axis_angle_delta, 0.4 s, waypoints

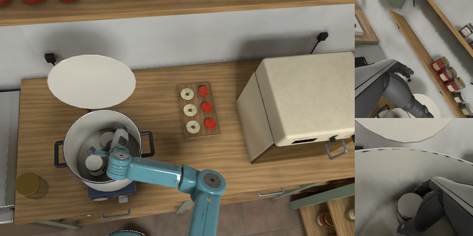R 508 -60 158, 23 47 -85, 81 -57 -9, 75, tips 15 1 124, 21 91 125, 4 92 125. L 378 178 706, 69 -69 -20, -58 -70 42, 96, tips 15 12 123, 21 -106 124, 4 -106 125. Camera 141 -176 1240, 37 -12 -92, -14 -99 8

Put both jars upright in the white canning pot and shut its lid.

right position: 0.0 0.1 5.4; rotation: 0.09 0.04 1.00 0.5; gripper: 5.6; thumb: 0.0 1.1 0.0; index: 0.0 -1.0 0.0; middle: 0.0 -1.1 0.0
